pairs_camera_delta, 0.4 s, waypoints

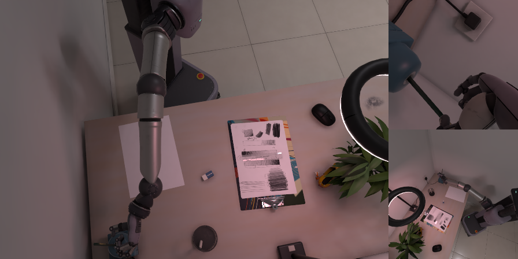R -238 338 843, -87 48 10, 42 84 -35, 24, tips 13 14 91, 14 64 91, 5 37 62, -9 34 55. Camera 1851, 1 -34 -94

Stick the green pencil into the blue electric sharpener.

position x=+57 y=-37 z=-22 rotation rx=+0.0 ry=+0.0 rz=+0.1 thumb thumb_x=+0 thumb_y=+0 thumb_z=+0 index index_x=+0 index_y=+0 index_z=+0 middle middle_x=+0 middle_y=+0 middle_z=+0 ring ring_x=+0 ring_y=+0 ring_z=+0
